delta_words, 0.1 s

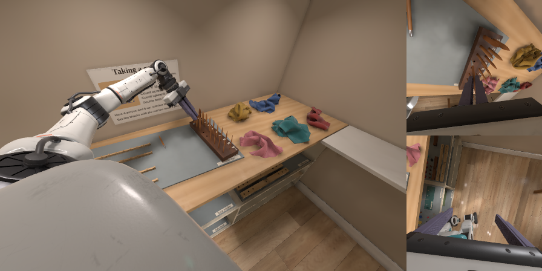R 344 214 -122, 7 99 13, 51 8 -86, 128. L -40 378 575, 55 83 -5, 46 -25 85, 7. Base. Head 42 41. Camera 545, 0 66 75, 100 0 0

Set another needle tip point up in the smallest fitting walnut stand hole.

R right 0 L right 16 up 1 near 3 tipnear 5 ccw 5 tipright 6 close 7 B500500500 E499500
